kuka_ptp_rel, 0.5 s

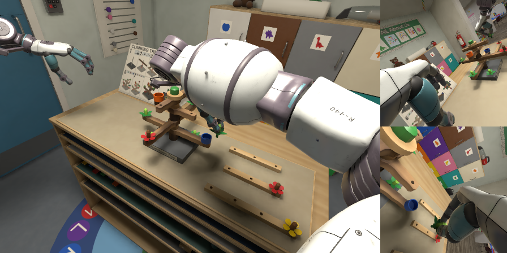R joints 151 30 -99 104 -112 108 -113, 763 -128 224, -11 -50 -86, 98 -21 0, 0, tips 21 44 152, 24 71 155, 9 56 78. L joints 131 83 -78 93 127 -55 -39, 747 487 242, 30 -29 -91, -66 62 -42, 74, tips 22 -11 153, 34 -105 155, 9 -105 155. Torso joints 270. Base. Camera 277 -255 572, 73 34 -59, 46 -88 7

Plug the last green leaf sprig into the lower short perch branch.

R: PTP_REL {A1 1.93, A2 -12.31, A3 1.07, A4 -15.31, A5 2.67, A6 -0.34, A7 -4.80}
